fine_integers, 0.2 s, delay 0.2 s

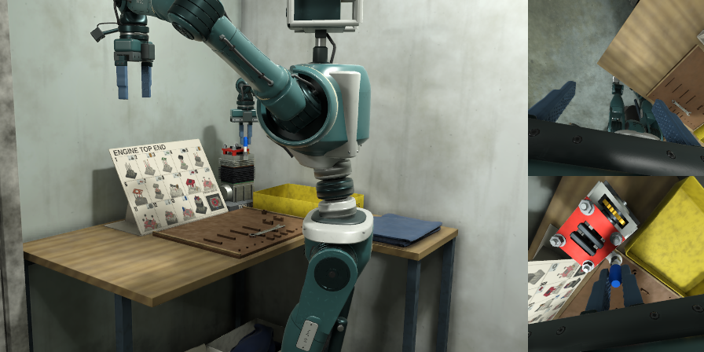R 383 -597 1081, -1 0 -100, -89 -45 1, 17. L 430 231 1283, 0 0 -100, 0 -100 0, 110. Base. Camera -165 1453 1330, 22 -96 -18, -97 -23 2
38317,-59736,108108,26742,-16414,-92,1664,42962,23059,128274,31412,16,-6,11000,0,0,0

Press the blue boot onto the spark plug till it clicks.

38314,-59728,107520,26742,-16423,-78,0,42958,23066,128276,31410,17,-5,11000,4,-10,2
